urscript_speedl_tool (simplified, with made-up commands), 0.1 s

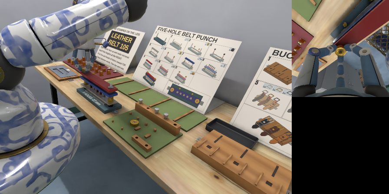R -243 271 788, 0 100 0, -50 0 -87, 23, tips 0 -19 146, 17 10 146, -17 11 147. Base. Camera 386, 4 44 90, 99 -10 0

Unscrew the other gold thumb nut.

speedl(in_tool([0.000, 0.000, 0.000, 0.01, 0.01, -1.89]), a=5)
rq_move(237)
set_thumb([0.000, -0.081, 0.035])
set_index([0.116, 0.050, 0.061])
set_middle([-0.115, 0.060, 0.065])
set_base([0.000, 0.000, 0.00])
